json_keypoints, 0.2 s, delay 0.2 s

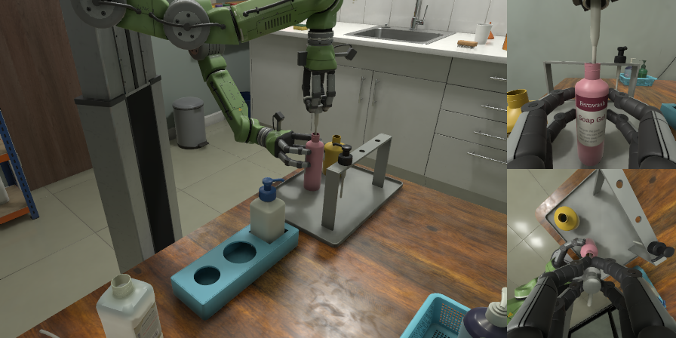R 461 -22 246, 3 -4 -100, 45 -89 5, 0, tips 19 -6 146, 18 7 147, -18 8 147, -18 -8 147. L 458 -18 107, 89 -46 0, -46 -89 0, 41, tips 19 28 146, 18 -28 146, -18 -28 146, -18 29 146. Base. Camera 555 -919 558, -25 84 -48, 96 27 -2
{"right": {"points": [458.1, -16.7, 366.0, 456.7, -12.6, 245.6, 465.8, -30.4, 246.6], "thumb": [19.0, -6.3, 146.4], "index": [18.4, 7.2, 146.6], "middle": [-18.4, 8.0, 146.6], "ring": [-18.4, -7.6, 146.5]}, "left": {"points": [351.2, 36.7, 107.2, 443.9, -45.4, 107.2, 471.8, 8.6, 107.1], "thumb": [18.6, 28.3, 146.3], "index": [18.4, -28.5, 145.7], "middle": [-18.4, -28.3, 145.8], "ring": [-18.4, 28.6, 146.4]}, "base": [0.0, 0.0, 0.000]}

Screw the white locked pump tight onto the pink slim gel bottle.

{"right": {"points": [457.5, -17.1, 315.4, 455.9, -13.2, 195.1, 465.7, -30.6, 196.1], "thumb": [18.0, -0.3, 143.4], "index": [18.4, -0.8, 142.6], "middle": [-18.4, -1.1, 142.6], "ring": [-18.4, 1.4, 142.5]}, "left": {"points": [350.9, 36.9, 107.1, 446.9, -38.8, 107.1, 468.1, 2.3, 107.0], "thumb": [18.6, -4.7, 132.3], "index": [18.4, 15.5, 124.7], "middle": [-18.4, 15.7, 124.8], "ring": [-18.4, -16.4, 124.4]}, "base": [0.1, 0.1, 0.000]}
